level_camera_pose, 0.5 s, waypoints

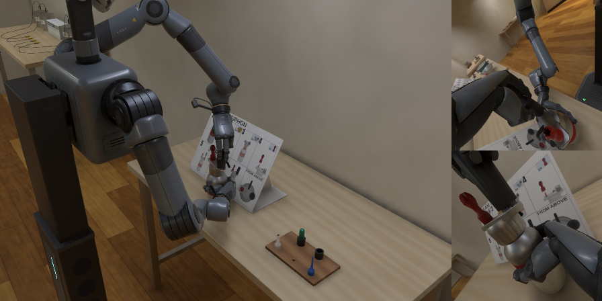R -49 918 1377, -53 29 80, 83 0 55, 65, tips 17 6 123, 27 86 124, 6 89 124, -17 91 121. L -26 756 1335, 0 100 -1, -21 1 98, 24, tips 17 -27 123, 25 -68 125, 6 -68 124, -13 -42 57. Base. Camera 1010, -1 49 87, 100 1 0
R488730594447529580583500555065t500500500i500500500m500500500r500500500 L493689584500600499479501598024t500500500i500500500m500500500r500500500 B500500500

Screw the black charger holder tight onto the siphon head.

R488730594447529580583501555050t501517499i499491500m501496499r500496500 L493689583499600498478502597028t500502500i500498500m500498500r500501500
